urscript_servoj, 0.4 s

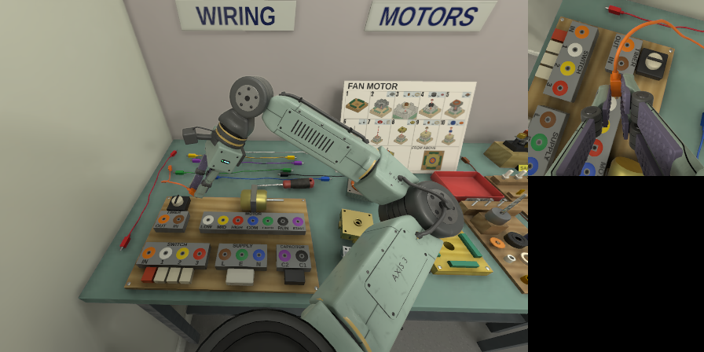R joints 53 89 -64 120 123 -85 146, 574 160 143, -16 53 -83, 96 29 0, 10. Torso joints 620. Base. Camera 238 2 504, 73 2 -69, 2 -100 0
servoj([0.9173, 1.5604, -1.1088, 2.0975, 2.1431, -1.4888, 2.5553])
rq_move(234)
set_torso([0.620])
set_base([0.000, 0.000, 0.0000])

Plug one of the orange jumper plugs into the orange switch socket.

servoj([0.9379, 1.4650, -1.1035, 2.2002, 2.1559, -1.3832, 2.6080])
rq_move(255)
set_base([0.000, 0.000, 0.0003])
